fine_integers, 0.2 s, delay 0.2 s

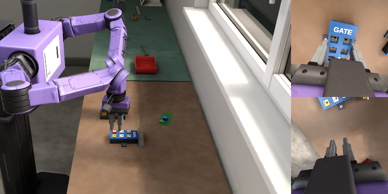R 470 -299 143, 0 0 -100, 100 0 0, 20. L 410 -18 54, 0 0 -100, 17 -99 0, 57. Base. Camera 672 -1414 931, -8 86 -50, 99 11 5
46963,-29929,14265,22225,22175,37,1980,40983,-1829,5449,31287,2639,-47,5716,0,0,0

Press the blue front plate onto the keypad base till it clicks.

46968,-29981,14240,22240,22186,72,1980,40515,-1957,5051,31296,2674,-36,4713,-20,0,-1
